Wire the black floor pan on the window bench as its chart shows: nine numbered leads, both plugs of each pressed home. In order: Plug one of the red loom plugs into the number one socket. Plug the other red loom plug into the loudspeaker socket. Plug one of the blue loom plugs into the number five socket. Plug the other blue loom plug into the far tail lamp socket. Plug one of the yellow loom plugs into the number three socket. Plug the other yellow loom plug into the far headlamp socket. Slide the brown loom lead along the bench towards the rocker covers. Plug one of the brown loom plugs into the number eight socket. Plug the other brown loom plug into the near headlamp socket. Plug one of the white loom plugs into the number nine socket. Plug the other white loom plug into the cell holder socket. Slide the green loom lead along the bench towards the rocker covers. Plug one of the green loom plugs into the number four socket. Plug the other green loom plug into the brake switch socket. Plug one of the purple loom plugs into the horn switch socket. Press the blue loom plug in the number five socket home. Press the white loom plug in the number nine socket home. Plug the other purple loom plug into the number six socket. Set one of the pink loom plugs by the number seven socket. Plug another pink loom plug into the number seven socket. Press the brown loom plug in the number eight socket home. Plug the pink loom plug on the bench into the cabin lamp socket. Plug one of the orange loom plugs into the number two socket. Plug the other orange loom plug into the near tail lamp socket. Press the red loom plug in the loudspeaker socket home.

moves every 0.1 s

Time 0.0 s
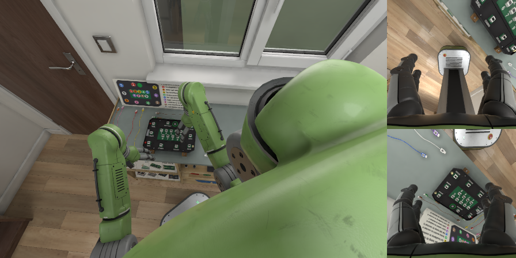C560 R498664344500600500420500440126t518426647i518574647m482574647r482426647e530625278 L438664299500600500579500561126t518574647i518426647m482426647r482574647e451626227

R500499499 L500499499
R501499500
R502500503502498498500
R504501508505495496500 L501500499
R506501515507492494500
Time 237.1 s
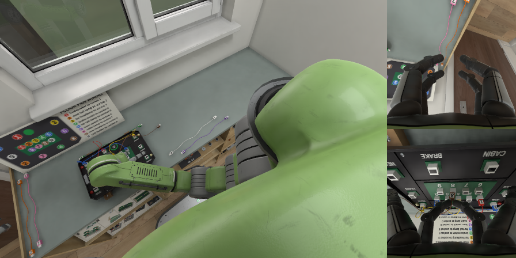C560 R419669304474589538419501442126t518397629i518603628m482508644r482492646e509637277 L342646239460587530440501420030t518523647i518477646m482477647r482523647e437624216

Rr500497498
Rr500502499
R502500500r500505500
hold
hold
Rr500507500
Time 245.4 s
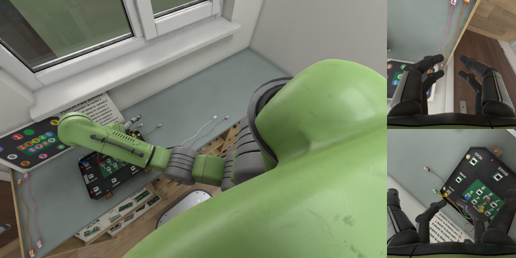C560 R432649324519593533479536409126t518399630i518603628m482518647r482482647e493616285 L342646239460587530440501420030t518523647i518477646m482477647r482523647e437624216

R514498522500483479500
R514498521500482479500
R513498520500482479500
R512498520500482479500
R512500521500482479500
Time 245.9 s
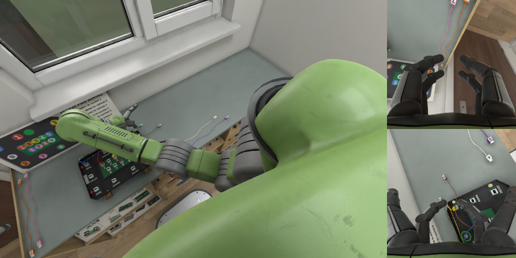C560 R439649336541581542523535409126t518399630i518603628m482518647r482482647e488609288 L342646239460587530440501420030t518523647i518477646m482477647r482523647e437624216

R513502521500482479500
R513505520500482479500e496508502
R512509519499482479500e498508501
R511515519499482479500e500514501 Le499500500
R512521519500482479500
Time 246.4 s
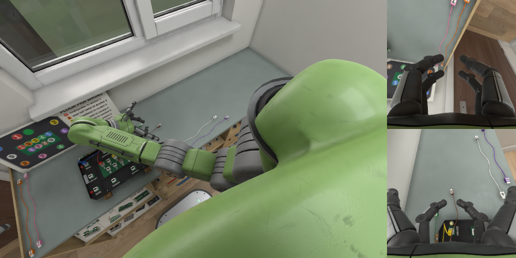C560 R445653347553563556561517422126t518399630i518603628m482518647r482482647e486612289 L342645239460587530440501420030t518523647i518477646m482477647r482523647e437623216

R511527518500483481500
R509531515500485484500
R507531511500488488500
R505526507500491492500
R503519503500495496500
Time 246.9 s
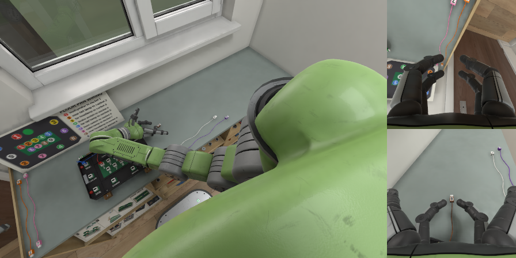C560 R449666354554550567578500437126t518399630i518603628m482518647r482482647e487621289 L342645239460587530440501420030t518523647i518477646m482477647r482523647e437623216

R502513501
hold
R501501499
hold
hold
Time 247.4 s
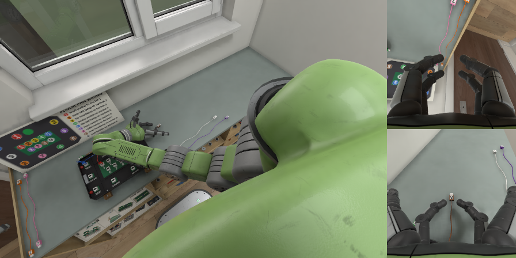C560 R449669354554550568578500438126t518399630i518603628m482518647r482482647e487622289 L342645239460587530440501420030t518523647i518477646m482477647r482523647e437623216

hold
R503502503
R505505505
R508509508
R509511509501499500500
R508511508
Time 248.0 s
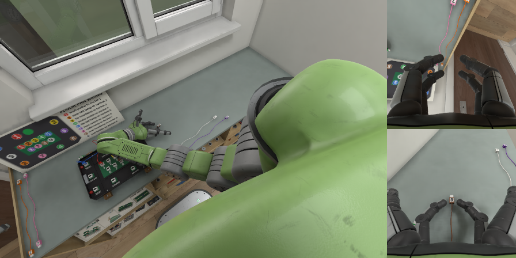C560 R451672357554550568578500438126t518399630i518603628m482518647r482482647e489623290 L342645239460587530440501420030t518523647i518477646m482477647r482523647e437623216

R505509505
R503507503
R502505501
hold
R502501500
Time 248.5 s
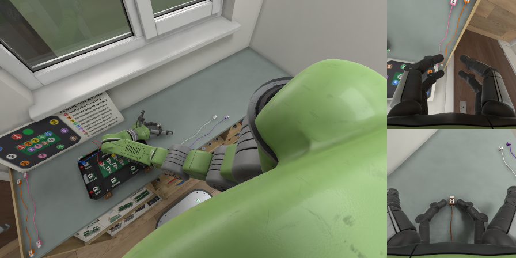C560 R452675358553550569579500438126t518399630i518603628m482518647r482482646e489624291 L342645239460587530440501420030t518523647i518477646m482477647r482523647e437623216

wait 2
Rm500491500r500509500
Rm500485496r500514496
hold
Rr500509496
Rm500491496r500507497
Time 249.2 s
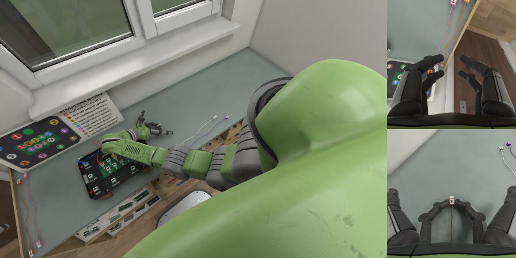C560 R452675359553550568579500438126t518399630i518603628m482513646r482489646e489624291 L342645239460587530440501420030t518523647i518477646m482477647r482523647e437623216

hold
Rt500499499
hold
Rm499492497
Rm499492497
Rm499492497
hold
R501500500
R501497500
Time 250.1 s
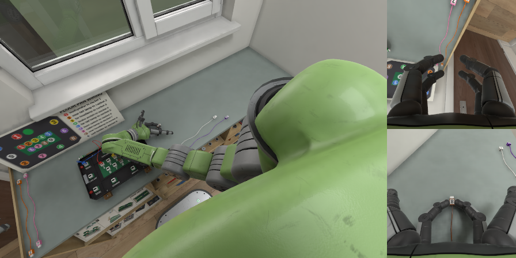C560 R452675359553550568579500438126t518398629i518603628m482513646r482489646e489624291 L342645239460587530440501420030t518523647i518477646m482477647r482523647e437623216

R501493499
R502485497500501503500
R504477493501502505500
R507469486503505510500
R510465479505507514500
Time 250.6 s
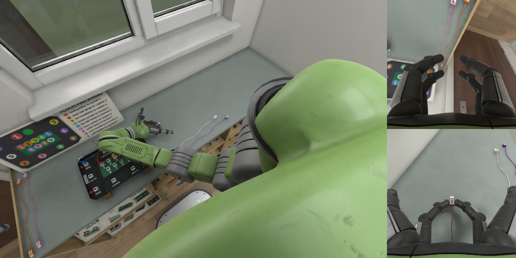C560 R454667355551553568577507436126t518398629i518603628m482513646r482489646e494624288 L342645239460587530440501420030t518523647i518477646m482477647r482523647e437623216

R511464473506509519500
R513465469506511522500
R513470467506512524500
R512476468505512524500
R510484470504513524500
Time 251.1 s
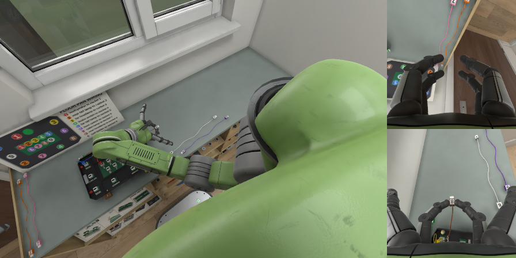C560 R459651340539564566555541427126t518398629i518603628m482513646r482489646e508623281 L342645239460587530440501420030t518523647i518477646m482477647r482523647e437623216

R509491471504514524500e523488491 Le500501500
R508496472503514524500
R506498474502514524500
R504501476501515524500
R502502477500515524500
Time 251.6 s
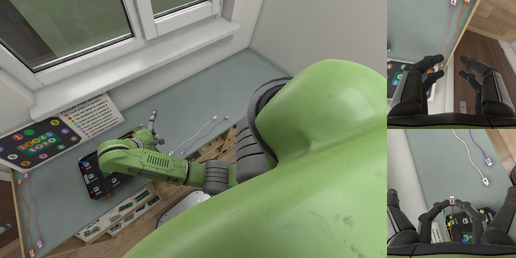C560 R461650326524575562514560421126t518398629i518603628m482513646r482489646e521621277 L342646239460587530440501420030t518523647i518477646m482477647r482523647e436624216

R501503478499514524500
R500503480498514524500
R498503482497515523500
R496504483496515523500
R495504485495515523500
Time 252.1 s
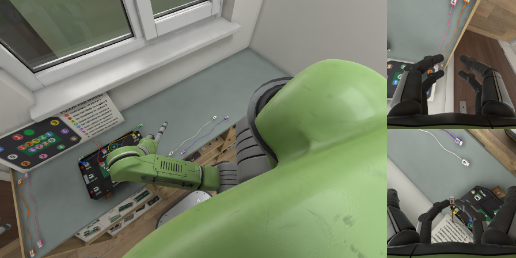C560 R460651316505583555468553422126t518398629i518603628m482513646r482489646e530620275 L342646239460587530440501420030t518523647i518477646m482477647r482523647e436624216

R493503487495515523500
R491503489494515522500e512506499
R489502490493514522500e510508499 Le499502500
R488501493491514522500
R487499494491514521500
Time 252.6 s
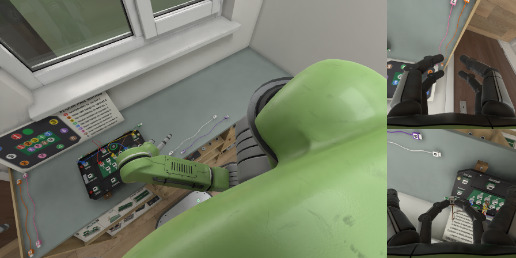C560 R454651310484587546432524431126t518398629i518603628m482513646r482489646e536622275 L342645239460587530440501420030t518523647i518477646m482477647r482523647e436623216

R489501496492512518500
R491501497493509514500
R494501498495506509500
R496501498497503505500
R499501499499501503500
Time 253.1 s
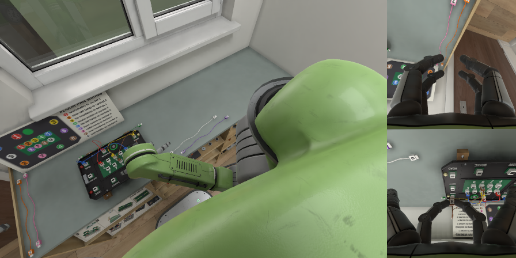C560 R448652308472587540420501441126t518398629i518603628m482513646r482489646e539623274 L342645239460587530440501420030t518523647i518477646m482477647r482523647e436623216

hold
hold
hold
hold
R500503500
R501507500499499499500
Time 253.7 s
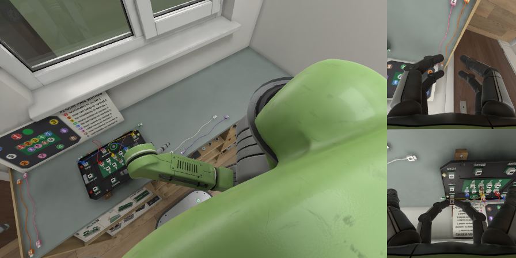C560 R448653308471587540420500441126t518398629i518603628m482513646r482489646e539623274 L342645239460587530440501420030t518523647i518477646m482477647r482523647e436623216

R501512500498499498500
R501517501498499497500
R501521500498499498500
R501522500
R502520500
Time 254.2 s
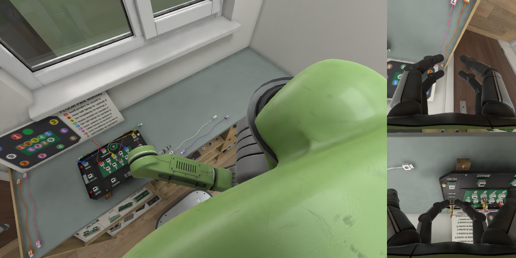C560 R448663308473589536420501439126t518398629i518603628m482513646r482489646e539625274 L342645239460587530440501420030t518523647i518477646m482477647r482523647e436623216

R502517500
R501513499
R501507499
R501503500
hold
